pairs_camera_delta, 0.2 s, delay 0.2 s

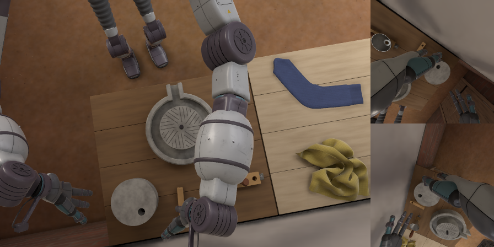R -251 223 860, 93 15 34, -37 22 90, 59, tips 89 107 107, 47 180 115, 8 194 121. L -99 253 853, -91 -10 40, -35 -32 -88, 59, tips 89 -108 107, 47 -180 115, 8 -194 121. Camera 1881, 0 -14 -99

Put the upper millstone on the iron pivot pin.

R: position x=+11 y=+9 z=+41 rotation rx=-0.9 ry=+6.0 rz=-1.5 grip=-1 thumb thumb_x=-1 thumb_y=+1 thumb_z=+0 index index_x=+0 index_y=+0 index_z=+1 middle middle_x=+0 middle_y=+0 middle_z=+0 | L: position x=-18 y=-3 z=+42 rotation rx=+0.8 ry=-5.9 rz=+1.8 grip=-1 thumb thumb_x=+0 thumb_y=+0 thumb_z=+0 index index_x=+0 index_y=+0 index_z=+1 middle middle_x=+0 middle_y=+0 middle_z=+0
